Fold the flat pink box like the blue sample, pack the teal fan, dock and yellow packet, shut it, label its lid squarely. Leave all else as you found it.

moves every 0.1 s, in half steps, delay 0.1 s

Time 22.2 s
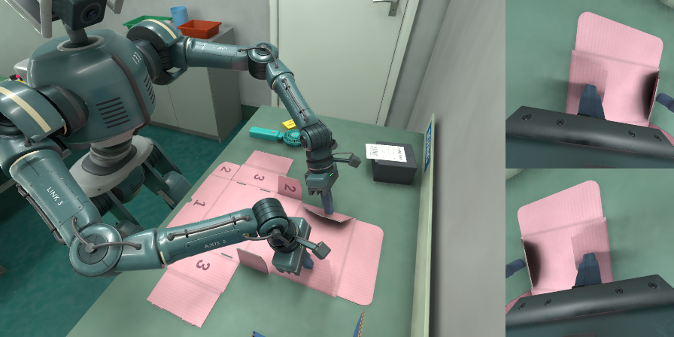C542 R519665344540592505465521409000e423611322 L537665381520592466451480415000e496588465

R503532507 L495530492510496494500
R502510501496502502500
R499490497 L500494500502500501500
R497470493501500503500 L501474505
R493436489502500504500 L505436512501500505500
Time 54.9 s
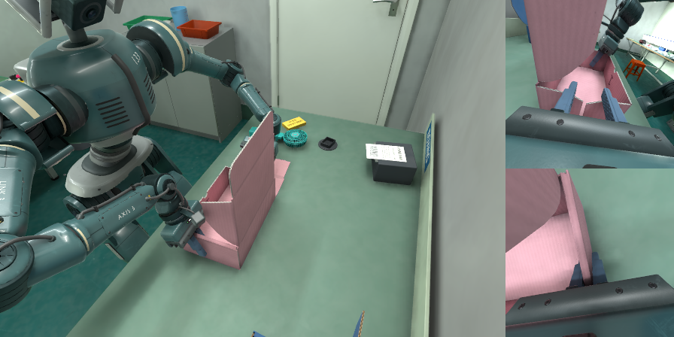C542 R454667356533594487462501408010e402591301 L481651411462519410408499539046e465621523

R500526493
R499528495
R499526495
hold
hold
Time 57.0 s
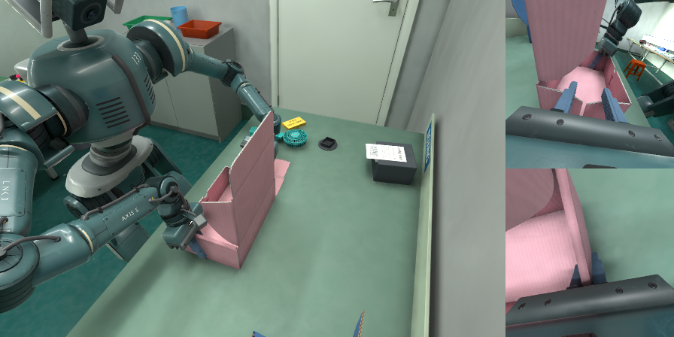C542 R453668356530595486461499408009e403591301 L481651411462519410408499539046e465621524

R504504493500500496507
R504512493
R504516493
R501520494
R501528494
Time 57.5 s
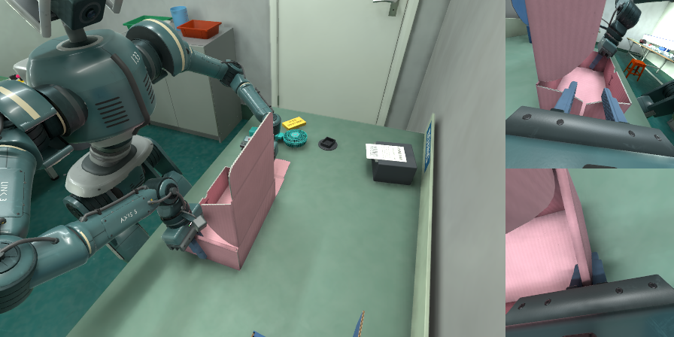C542 R453669356531594487461500408009e402592301 L481651411462519409408500539046e465621523

R501532494
R501532494
R501532494
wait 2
R503538495
R504544498
R504544498498502499500
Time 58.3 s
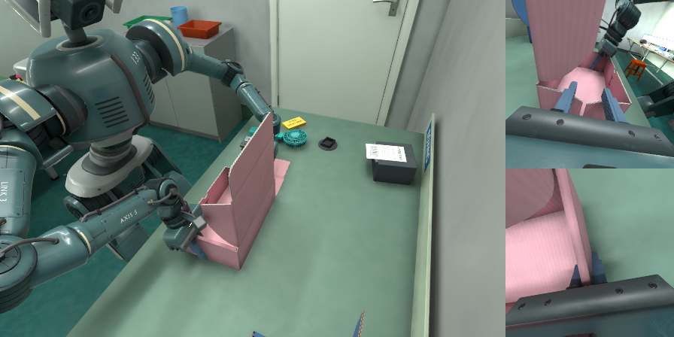C542 R453670356531594487461500408009e402592301 L481651411462519409408500538046e465621523

hold
hold
R504534493498502496490
R502526489
R502524489
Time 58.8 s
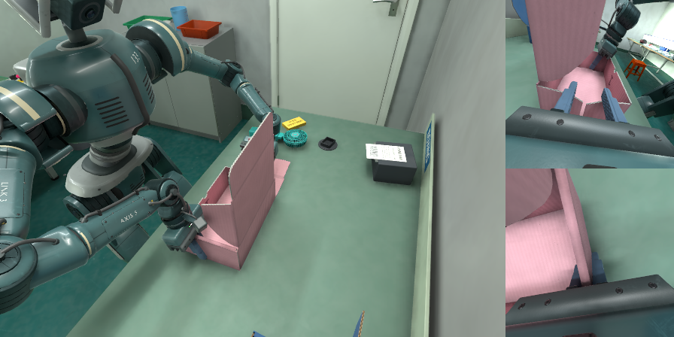C542 R453670356530595488461500408009e402592301 L481651411462519409408500538046e465621523

R502526489
hold
R504528489
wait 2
R503528490496502495510
R503528490496502495507e502510501
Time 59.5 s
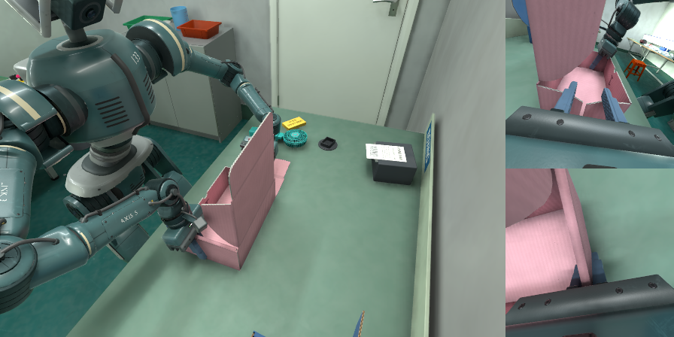C542 R453670356530595488461500408009e402592301 L481651411462519409408500538046e465621523

hold
R504530493
R504534493
R504538493
R504540493
R504544493
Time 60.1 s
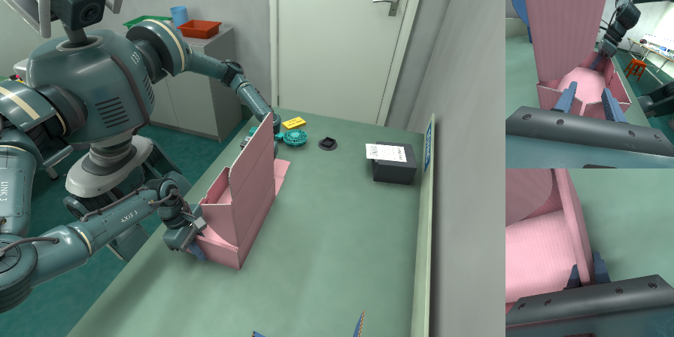C542 R453670356530595488461501408016e403592301 L481651411462519409408500538046e465621523

hold
hold
R506520494496502495504
R507498497
R508488498
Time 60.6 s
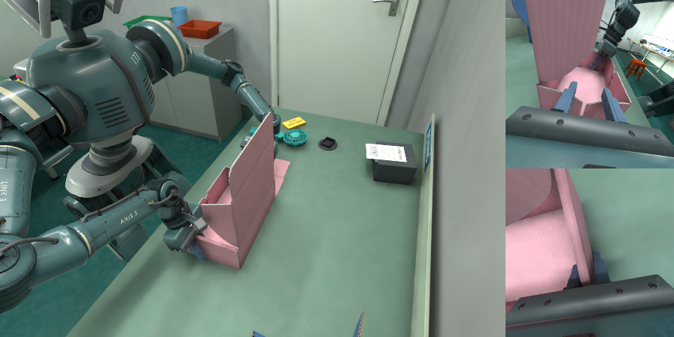C542 R453670356529595489461501408017e402592301 L481651411462519409408500539046e465621523

R509482501
R504486500
hold
R501500498498500499500
R501502498
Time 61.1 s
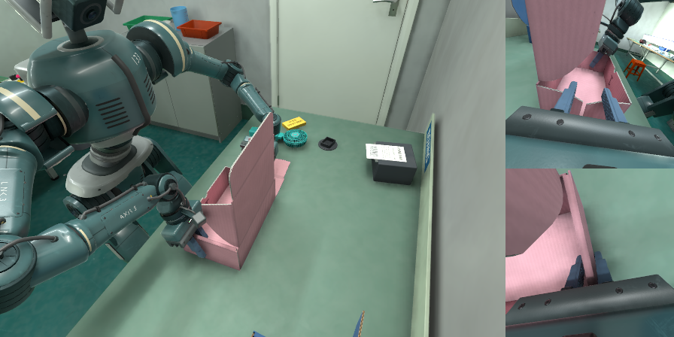C542 R454666356532594487461500408020e403591301 L481651411462519409408499539047e465621524

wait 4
R501504498
hold
hold
hold
R501518498
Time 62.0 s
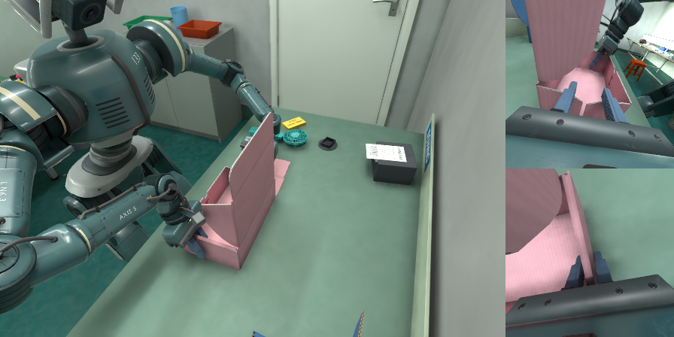C542 R454667356532594486461500408020e403591301 L481651411462519410408499539047e465621524

R501532498e506512506
R501532498e506512506
R500532496499500502480e502514504
R500530496e501516503
Re503510502
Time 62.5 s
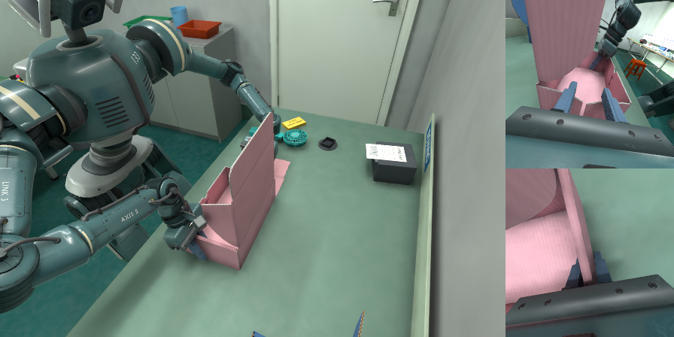C542 R454669356531594487461500408016e403592302 L481651411462519409408500539047e465621523

R501528494
hold
hold
R502524497 L500510500
R502520497 L501498503
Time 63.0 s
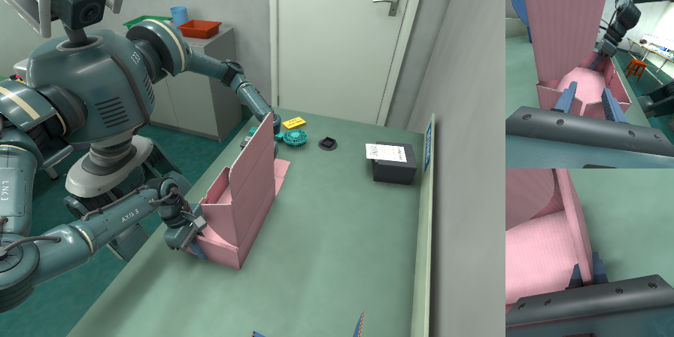C542 R454669356531594487460500408011e403592302 L481651411462519409408500539047e465621523

R504516498 L509480517510500494500e512462519
R503512499 L520462533519500495460
R503510499 L528468551535496504460
L528486563551488516460
L526500566561478522465
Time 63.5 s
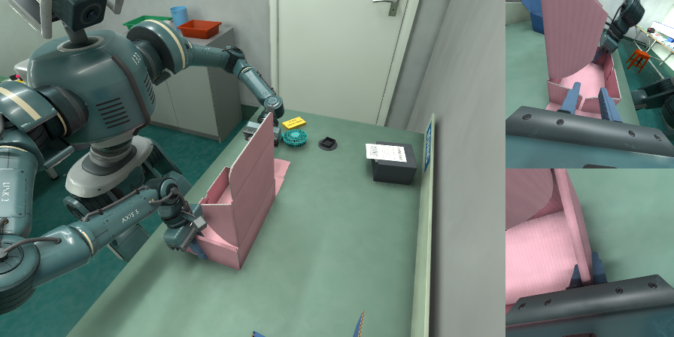C542 R453669356530594487460500408009e403592301 L486645421464540416407488533026e468606531

L522508564566472525500
L522510562564466526500
L523510563563460523500
L522514562560456520500
L523518560560452517500
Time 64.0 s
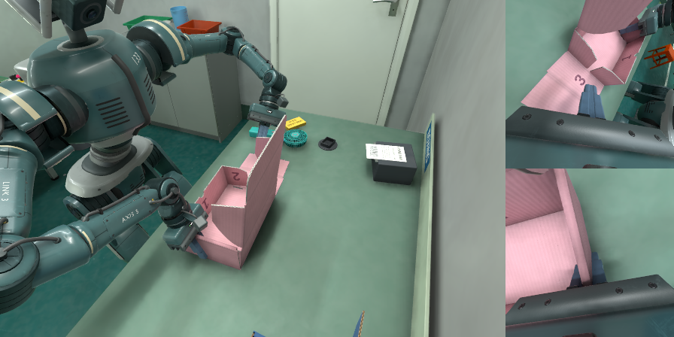C542 R453669356530594487461500408009e403592301 L491646437474574438408462492000e468595535

L522526557557450513500
L522534553555448509500
L521542547551444505500
L521548543549440499500
L520550540547442495500
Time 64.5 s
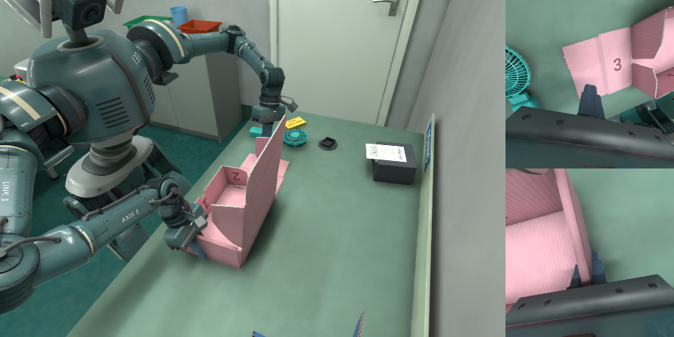C542 R453669356530594487461500408009e403591301 L497655451489596473430474433000e470593534

L520546537542446492500
L515536530530458492500
L510522518517474494500
L504510509509488496500
L501504503503496499500
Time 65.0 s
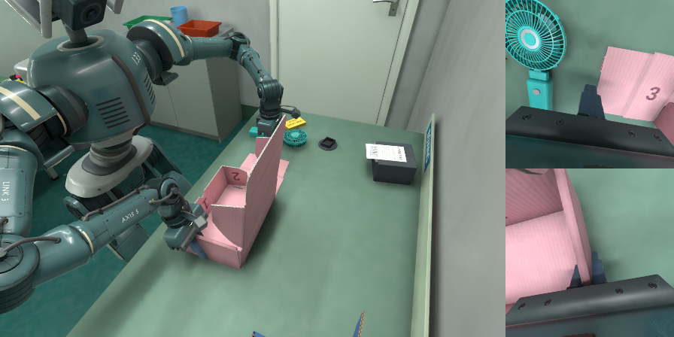C542 R453669356530594487461500408009e403591301 L500664459500600500460499408000e473598529

hold
hold
hold
L499494495495508501540
L495486488488516505540
L491472480477530507540
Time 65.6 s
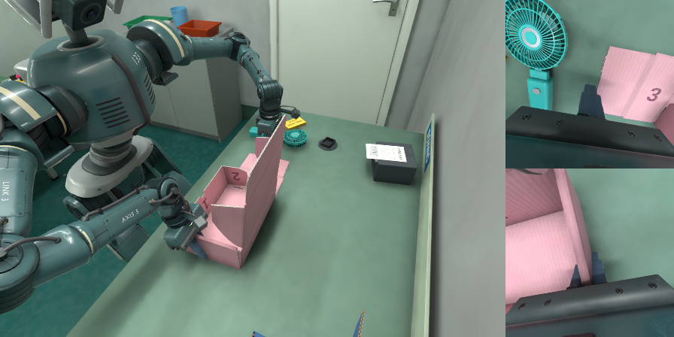C542 R453669356530594487461500408009e403591301 L500664459500600498459498409000e473598529

L485460475467544508540
L481450470459552506540
L479450464454556503540
L480454460450556498535
L481460454449552495500
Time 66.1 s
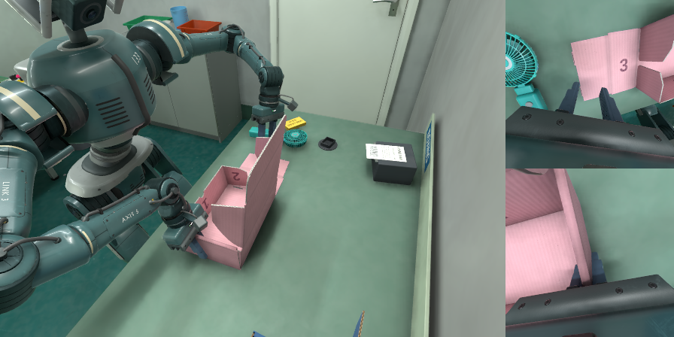C542 R453669356530594487461500408009e403591301 L496653452488595470428471437042e468592535

L480470448447550492500
L481480442446548489500
L479488437445544483500e502512497
L480492432442540480500e509518489
L478494431441536479500e508530486
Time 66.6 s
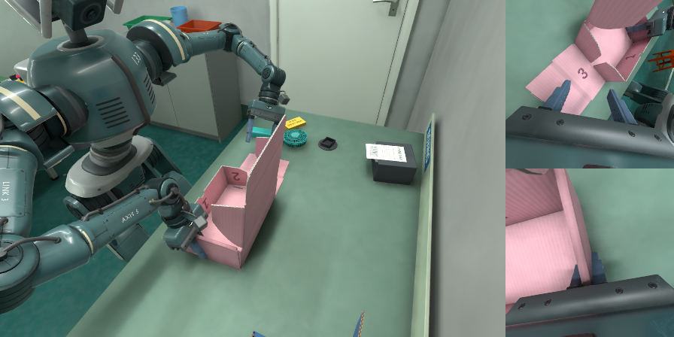C542 R453669356530594487461500408009e403591301 L490645437474573436408462494068e466593536

L480496432440534476500e507548481
L480496432437530472500
L479498434439524473500
L480516439449514484500
R504510498498500496510 L483532450463504496500
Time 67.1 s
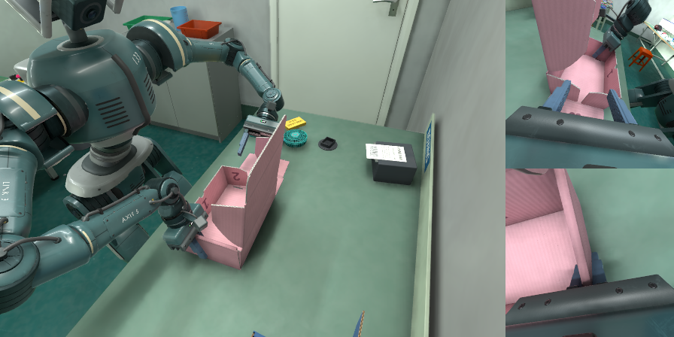C542 R453669356530595487461500408009e403591301 L484643419464536414407492535068e468606531

R504510498498500496506 L490534471478500501500
R504506498498498496500 L495526488493500500495
R504498498 L499520497
R504490498 L500522500503500499484
L499524502503500499500
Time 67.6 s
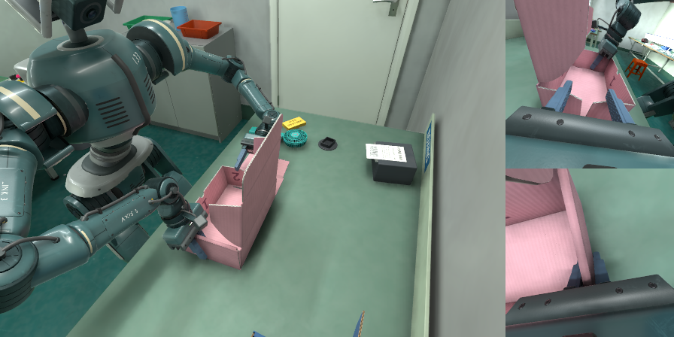C542 R454669356531594487462500407015e403591301 L481649412463519409407500538063e466618525

R503496499 L499520502
L499518502
hold
L499520502
hold
hold
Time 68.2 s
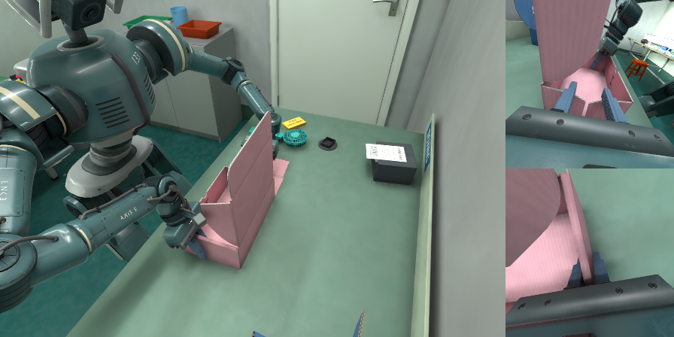C542 R454667356532594487462500407015e403591301 L482650412463518409407501538047e466619524

hold
hold
hold
R501498498
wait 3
R502512501
R502520501
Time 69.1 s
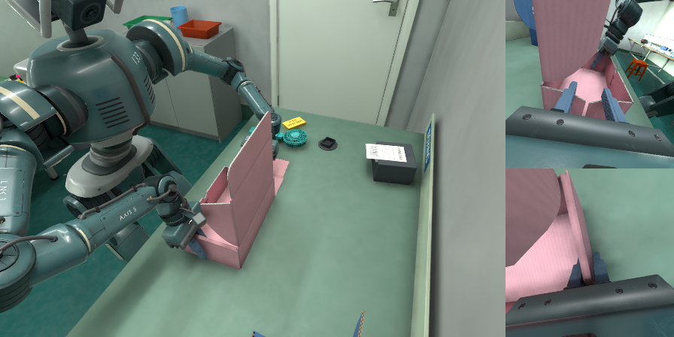C542 R454667356532594487462500407015e403591301 L482650412463518409407501538047e466619524

R500516500
hold
hold
R501510498500500500497
hold
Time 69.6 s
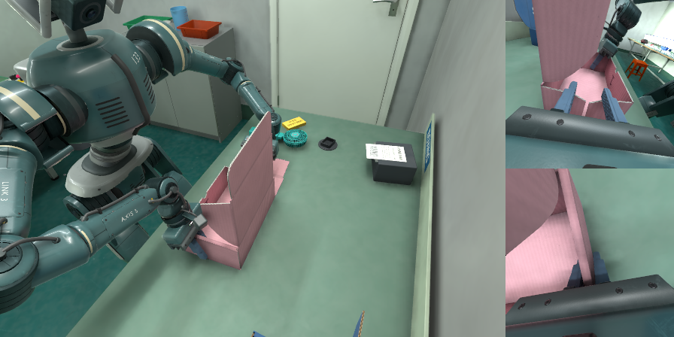C542 R454669356532594487462500407015e403592301 L482650412463518409407501538047e466619524

hold
hold
hold
hold
R502508497498500499497
hold
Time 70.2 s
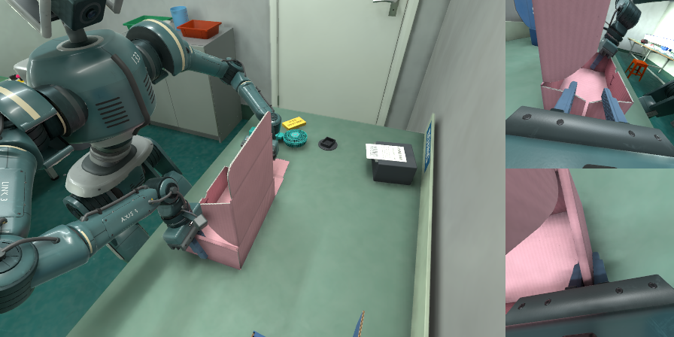C542 R454669356531594488462500407012e403592301 L482650412463518409407501538047e466620524

hold
hold
R501508498498500499497
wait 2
R503514499
R502520497
R502526497
R500532496
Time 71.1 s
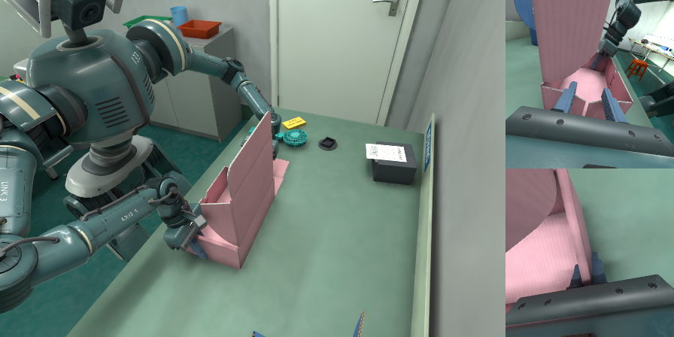C542 R454669356531594487462500407009e403592301 L482650412463518409407502538047e466619524

R500536496
R500540493
R500540493
hold
hold
R501530494498500499505
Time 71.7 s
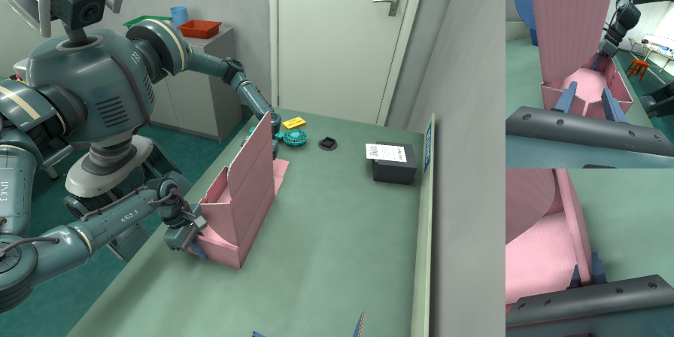C542 R454669356531594487462500407009e403592301 L482650412464518409407502537047e466620524

R500522496
R502514497
R502504497
R504496498
R504494498e504490500
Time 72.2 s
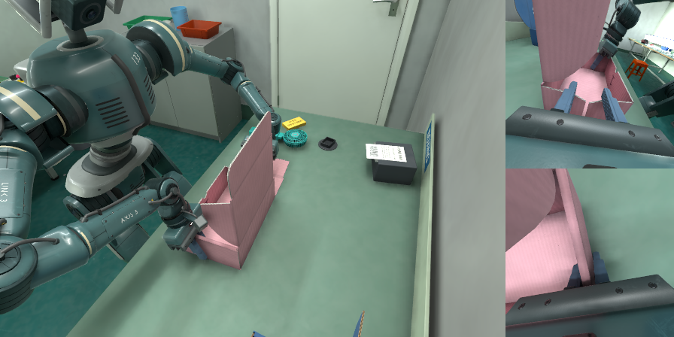C542 R454669356530594487462500407014e402592301 L482650412463518409407502538047e466620524

R503504499
R501518498
R499530497
R499538495
R499536495
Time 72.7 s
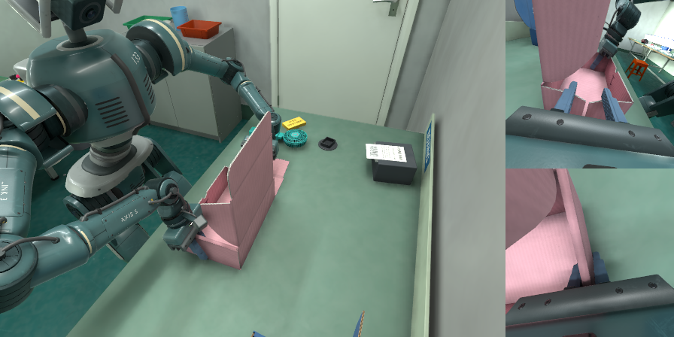C542 R454669356532594488462501407014e403592301 L482650412463518409407502537047e466619524

hold
hold
R501532494497500498486
hold
R502532492
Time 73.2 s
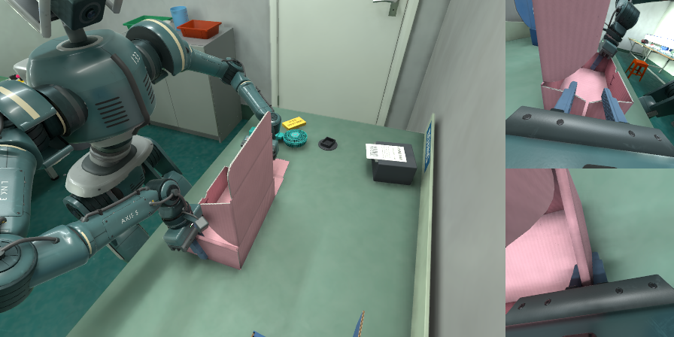C542 R454670356530595488462500407009e403592301 L482650412464518409407502537047e466620524

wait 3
R503520495497500493516
R503508495
R504496498
R505488496494500494514
R513484487485500494500
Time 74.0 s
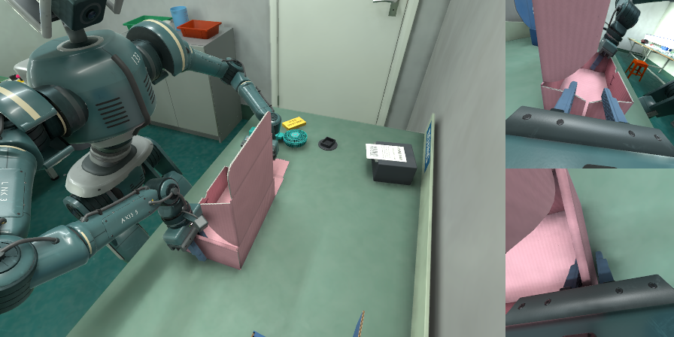C542 R454669356530594488462500407025e403592301 L482651412463518409407502538047e466620524

R520484477474498494507
R521488476468498495500
R519492479469500498500e547494526
R515496486469500500500
R511498493471498502500
